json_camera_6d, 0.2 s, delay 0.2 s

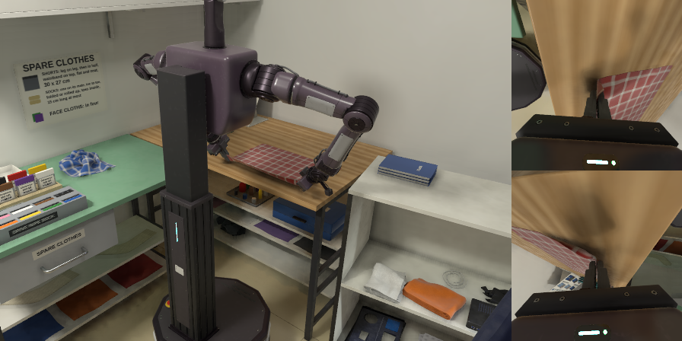R 195 54 1801, -27 26 93, -68 63 -37, 3. L -134 -59 2041, 44 67 60, 55 -73 41, 2. Base. Camera 1661, 2 -90 -43
{"right": {"position": [0.195, 0.054, 1.801], "rotation": [0.679, 0.734, -0.010, -0.684, 0.628, -0.371], "gripper": 0.003}, "left": {"position": [-0.134, -0.059, 2.041], "rotation": [-0.711, -0.145, 0.688, 0.548, -0.727, 0.413], "gripper": 0.002}, "base": [0.000, 0.000, 0.000]}

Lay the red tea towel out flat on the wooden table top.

{"right": {"position": [0.192, 0.062, 1.797], "rotation": [0.679, 0.734, -0.010, -0.684, 0.628, -0.371], "gripper": 0.016}, "left": {"position": [-0.138, -0.054, 2.039], "rotation": [-0.709, -0.146, 0.689, 0.545, -0.734, 0.405], "gripper": 0.016}, "base": [0.000, 0.000, 0.000]}
